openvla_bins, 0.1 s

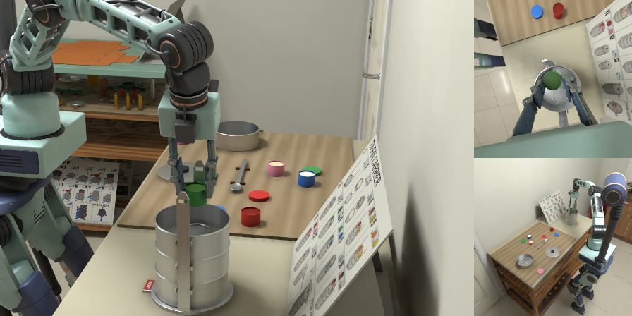R -77 48 1236, 1 80 61, 99 7 -12, 42. Base. Camera 1552, 2 -93 -36

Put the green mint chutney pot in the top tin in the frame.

128 128 128 128 128 128 71 128 128 128
